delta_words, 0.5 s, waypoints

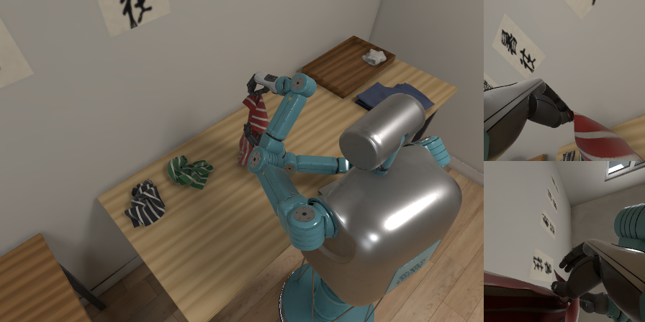R 18 917 913, -45 -50 74, -54 -51 -67, 31, tips 15 25 124, 21 70 125, 4 72 125. L 30 798 969, -43 86 26, 74 51 -45, 0, tips 14 -42 124, 17 -53 126, 5 -45 123. Base. Camera 1223, -1 78 63, 100 2 0

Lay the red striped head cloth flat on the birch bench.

R right 2 down 2 away 3 close 12t500505500i500491501m500491501 L right 0t504479491i502518493m500502499 B500500500
